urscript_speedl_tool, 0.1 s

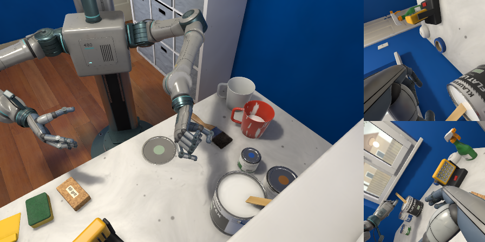R -334 581 483, 97 0 23, 23 25 -94, 93, tips 15 -10 122, 21 103 119, 5 105 123, -13 105 120, -28 102 98. L 75 568 386, 76 35 -55, 61 -8 79, 32, tips 15 -13 109, 15 -83 110, 7 -37 87, -9 -31 78, -18 -32 70. Camera 815, 2 75 66, 100 -2 0

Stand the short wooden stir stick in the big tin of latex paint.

halt
